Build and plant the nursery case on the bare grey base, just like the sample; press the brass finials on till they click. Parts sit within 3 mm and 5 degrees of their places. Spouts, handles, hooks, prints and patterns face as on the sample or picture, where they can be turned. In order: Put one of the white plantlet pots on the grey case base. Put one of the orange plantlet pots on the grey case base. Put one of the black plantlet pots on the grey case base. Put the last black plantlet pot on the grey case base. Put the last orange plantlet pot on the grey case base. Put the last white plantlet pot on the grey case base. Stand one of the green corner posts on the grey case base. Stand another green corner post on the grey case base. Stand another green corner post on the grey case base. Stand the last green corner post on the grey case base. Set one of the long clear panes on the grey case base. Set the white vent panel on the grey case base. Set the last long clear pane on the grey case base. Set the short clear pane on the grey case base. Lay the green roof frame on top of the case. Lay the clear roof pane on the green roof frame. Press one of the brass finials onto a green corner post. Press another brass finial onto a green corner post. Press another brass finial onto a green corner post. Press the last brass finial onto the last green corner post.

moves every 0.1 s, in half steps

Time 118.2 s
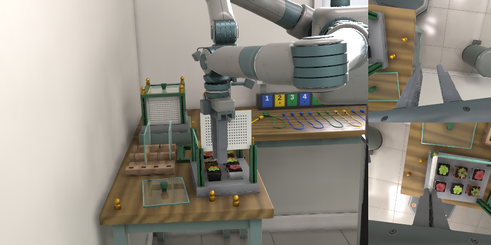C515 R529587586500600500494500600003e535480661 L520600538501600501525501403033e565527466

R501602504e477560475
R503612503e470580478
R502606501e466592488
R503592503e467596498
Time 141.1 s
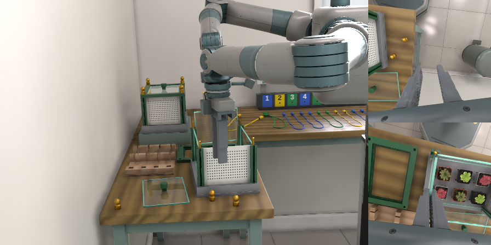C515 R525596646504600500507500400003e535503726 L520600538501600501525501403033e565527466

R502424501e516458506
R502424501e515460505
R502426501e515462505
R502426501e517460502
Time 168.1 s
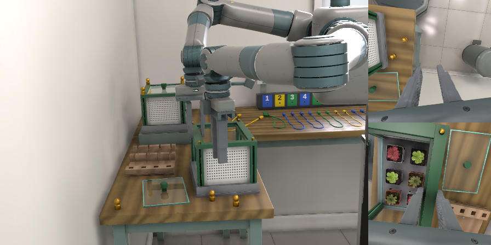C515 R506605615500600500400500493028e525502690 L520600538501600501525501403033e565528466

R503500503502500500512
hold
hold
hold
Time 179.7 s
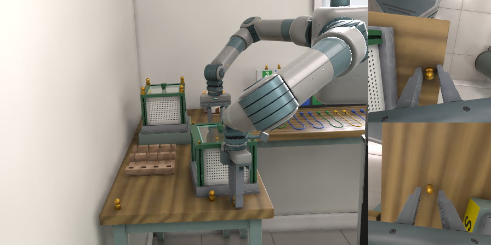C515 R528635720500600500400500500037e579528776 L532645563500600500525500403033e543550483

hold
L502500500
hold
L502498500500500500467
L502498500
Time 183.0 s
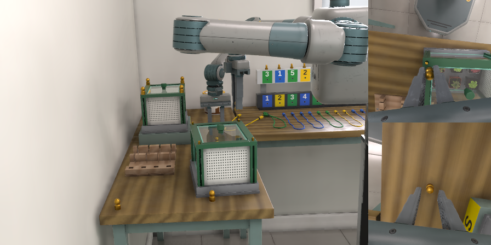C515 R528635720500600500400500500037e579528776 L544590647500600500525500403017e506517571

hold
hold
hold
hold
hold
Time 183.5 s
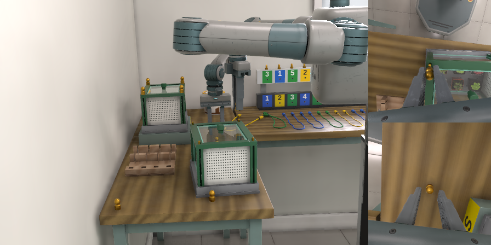C515 R528635720500600500400500500037e579528776 L545591648500600500525500403017e506518573

hold
L501500496
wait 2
R501520496500500502495 L503516495
R501540494 L503532495
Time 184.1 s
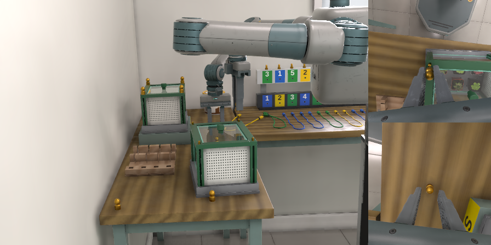C515 R528635720500600500400500500037e579528776 L544591648500600500525500403017e506519573

R501556494502502501500 L503544497
R501554496 L501544498
R501538498 L503538497
L503532497
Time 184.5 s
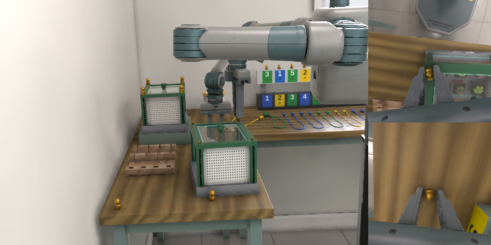C515 R528644720500600501400500501032e576533774 L545599648500600500525500403017e505524573

L503530497
L503530497
L501532498
L501540496
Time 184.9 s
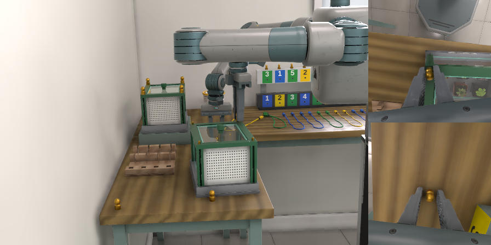C515 R529645720500600501400500501032e576533774 L545601648499600501525501403017e505526573

L501542496
L501540496
L499526496
L501514494e500502498
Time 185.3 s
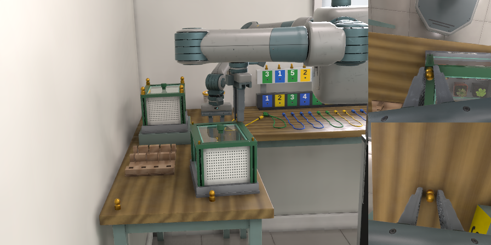C515 R529645720499600501400499501032e576533774 L545601648499600500525501403017e505526573

L501510494
hold
hold
hold
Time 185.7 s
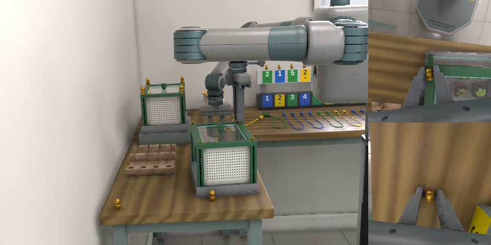C515 R528645720500600501400500501032e576533774 L545601648500600500525500403017e505525573

L501510496
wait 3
R499498496
R499498494
hold
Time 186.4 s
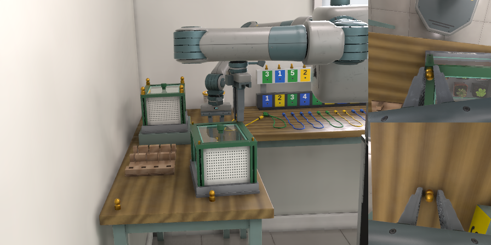C515 R528645719500600501400500501032e575533774 L545601648500600500525500403017e505525573

hold
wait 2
L501498498
hold
hold
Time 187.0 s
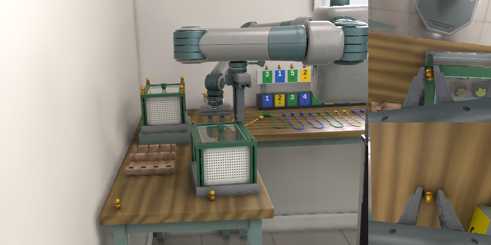C515 R528645719500600501400500501032e575533774 L545601648500600500525500403017e505525573

hold
hold
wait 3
R501498498500500500468 L501498498500500500514
hold
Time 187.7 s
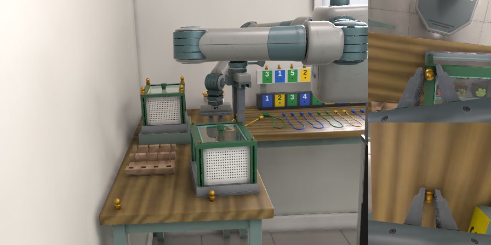C515 R528645719500600501400500501018e575533774 L545601648500600500525500403031e505525574

hold
hold
R501494498 L503494497
R501474496 L503472495
R499450486 L502444493
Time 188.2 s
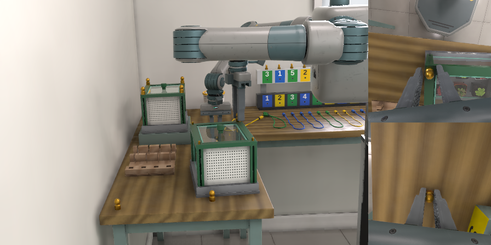C515 R528644719500600500400500501017e575533774 L545600648500600500525500403031e505524574

R488430460 L500410490500500502500
R479420429 L495392481500496502500
R468418403e430462457 L483412453504484499500
R463418390e417462444 L469446423505468497500
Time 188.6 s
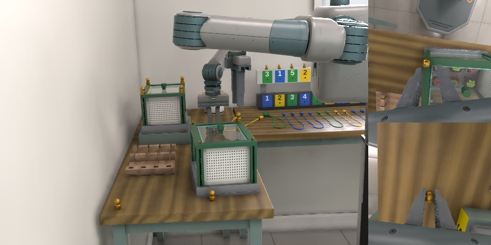C515 R524631709499600501400499501017e571528771 L544585644499600501529501404031e506515570

R461418382e413458437 L458480395509456496500
R461420380e413462430 L453498382511452495500
R463420381e416458425 L454506375511450493500
R464420383e420458423 L454510375511450493500
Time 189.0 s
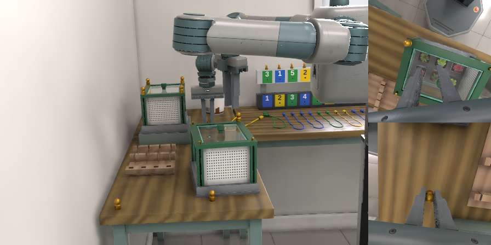C515 R518619690500600501400500501017e557521761 L536584626502600507553505415031e507516545

R464420383e422454416 L454510377508450492500
R461420382 L452510376508450492500
R461420380 L452510376508450490500
R461420382500498500500 L452510376508450490500e580524335
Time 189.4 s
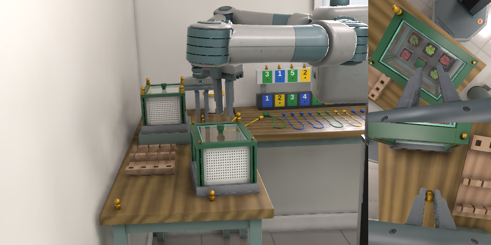C515 R512606672500600501400500501017e545514747 L528586607504599513574506433031e515520517

R461420382 L452510376508450490500
R464422385 L452512376508450490500
R466426391 L452514378507450488500
R468436401e457468407 L453520382507452488500
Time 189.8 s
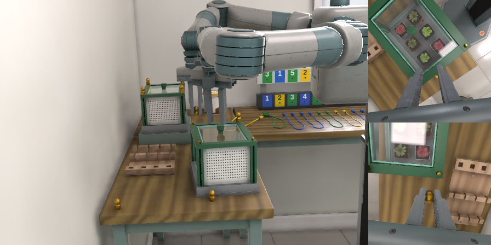C515 R506594653500600501400500500017e537507732 L520588587506598519590503456031e530524493

R475458420e468476425 L459538399505458488500
R482480443498500500500 L470564419504468491500
R491494469 L482598451503480495500
L492624477e519550485
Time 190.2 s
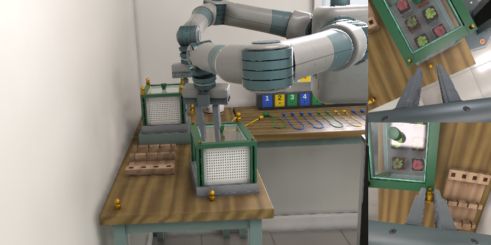C515 R503591644500600501400500500017e532504721 L515599574507597523596499473031e543530481

L499640496
L502644501
L502640501
L504630499
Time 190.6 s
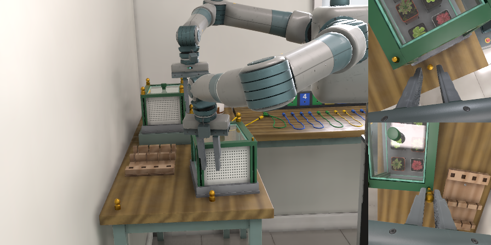C515 R503591644500600500400500500017e532504721 L515622574507597523596499473031e543539481

L504604501
L504576501
L503544503
hold
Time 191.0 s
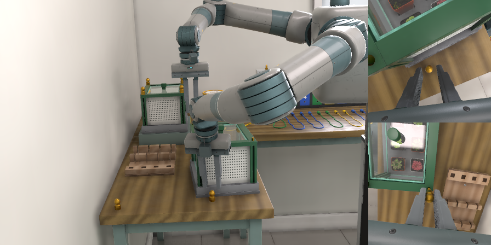C515 R503591644500600500400500500017e532504721 L515634573507597523596500473031e543546482

hold
hold
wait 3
R505498503 L501496504
hold
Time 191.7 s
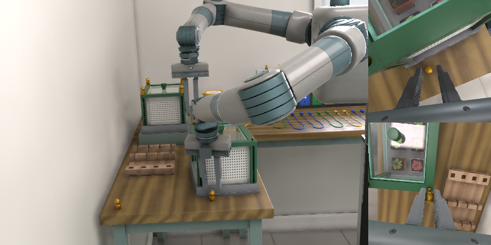C515 R503591644500600500400500500017e532504721 L515635574507597523596500473031e543546483

R505498505 L501496506
R503498503
hold
hold
hold
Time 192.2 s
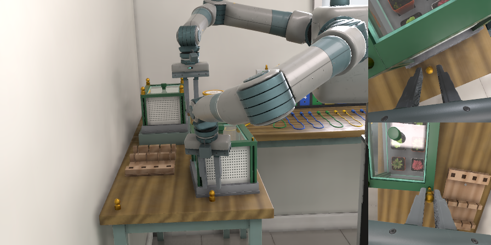C515 R503591644500600500400500500017e532504722 L515635574507597523596500473031e542546483

R503516503 L500520502
R503534503 L500540502502500500500
R503546503 L500556502e495524512
R500546502 L502554501e495522512
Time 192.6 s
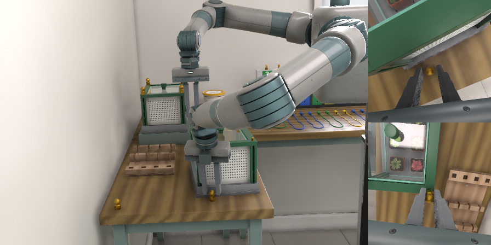C515 R503596644500600500400500500017e532507721 L515641574507597524596500473031e542549484

R500538502 L502536501
R503534503
R502530501 L502506500
R504530501
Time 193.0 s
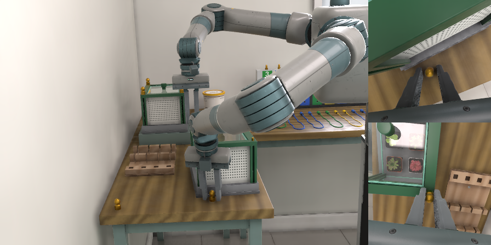C515 R503601644500600500400500500017e531510721 L515644574507597524596500473031e542550484

R502532501
R502540501
R503542503 L500500502
R503540503
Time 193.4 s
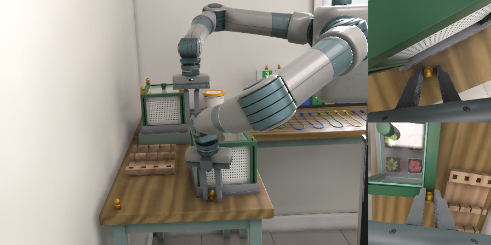C515 R503601644499600501400499500017e531511721 L515644574507597524596500473031e542550484

R503526503
R505514505
R505512505
R505512503
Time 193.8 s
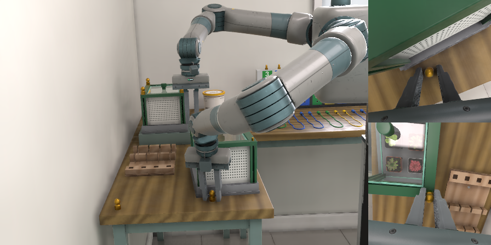C515 R503601644500600500400500500017e531511721 L515645574507597524596500473031e542551485

hold
hold
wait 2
R502514501
R502518501
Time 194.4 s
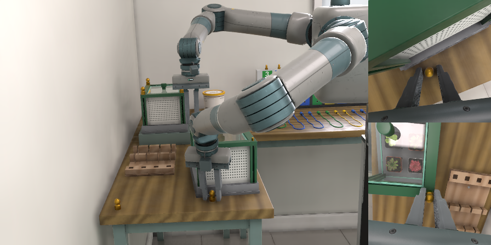C515 R503601644500600501400500500017e531511721 L515644574507597524596500473031e542550484

R502524501
R502534501
R503542503
R505548503
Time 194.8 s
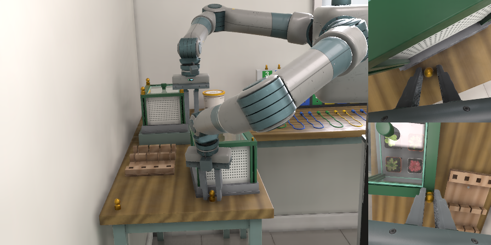C515 R502601644499600501400499500017e531511721 L515644574507597524596500473031e542550484

hold
R505546503
R503530503
R503514503500500498500
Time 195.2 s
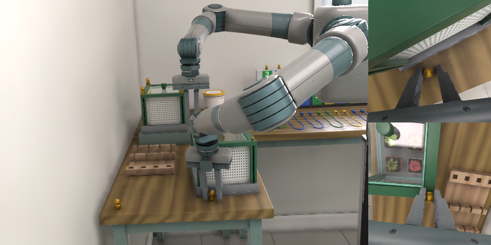C515 R503601644499600501400499500017e530512720 L515645574507597524596500473031e542551485

R503510503
hold
hold
hold
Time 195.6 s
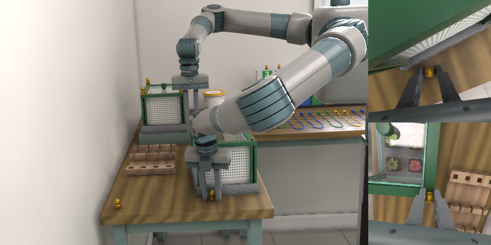C515 R502601644500600501400500500017e530511721 L515645574507597524596500473031e542551484

hold
hold
R502498501
hold
hold
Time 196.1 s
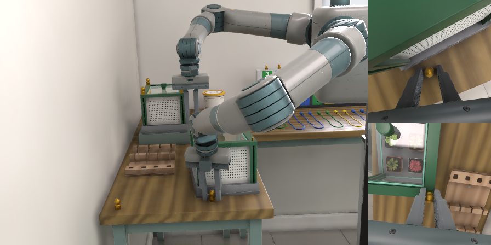C515 R503601644500600501400500500017e530511721 L515645574507597524596500473031e542551484

hold
hold
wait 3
R502498501500500500540 L502498501500500500469
R502498501500500500540
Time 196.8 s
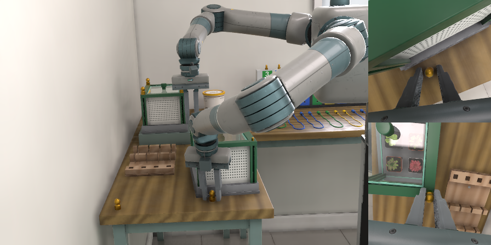C515 R503601644500600501400500500017e531511721 L515644574507597524596500473031e542550484

R502498501500500500537
hold
R502494501 L502494501
R502478501 L502474501
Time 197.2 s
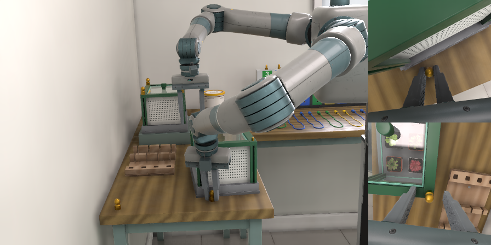C515 R503601644500600501400500500060e531511721 L515644574507597524596500473017e542550484

R503458505 L502448501
R502438518 L502414501
R501430539 L502388501
R497444573498500500500 L502370501
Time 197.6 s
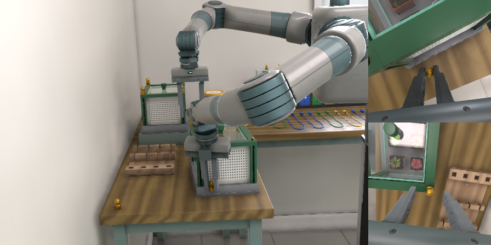C515 R502593646500600501400500500060e532507723 L515634574507597524596500474017e543546482

R497466599 L502362501e500436490
R496486612 L502358501
R497494606 L505360505
R498498585 L514372505498506500500
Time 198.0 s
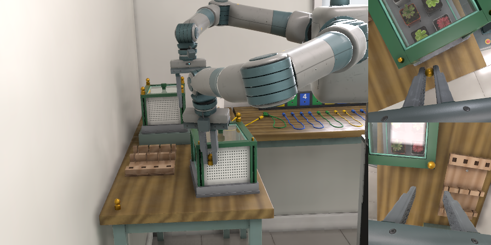C515 R501589662500600500400500500060e539506736 L515612574506597524596500474017e544536480

R498500562500502500500 L524394507498514500500
R501500537e516500523 L531426509496526501500
L534456512496536501500
L541474515496544501500
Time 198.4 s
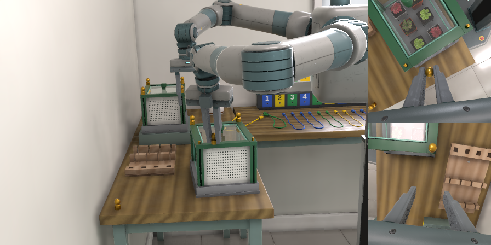C515 R501589669500600500400500501060e543506742 L519598575508597522593500463017e542530481

L547480517496548501500
L557480523498550500500
L564478526498550500500e468488528
L570478526498550500500e468488530
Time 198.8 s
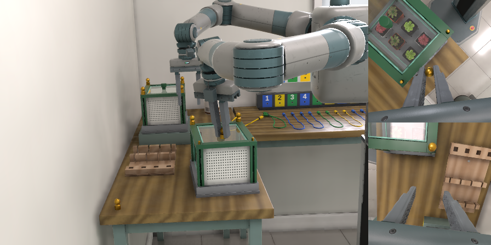C515 R501589670500600500400500501060e543506742 L526595579513598518580500440017e538529484

L570478526498548499500e467486535
L568478527500548498500e466486537
L568478527501548498500
L568480527501550498500
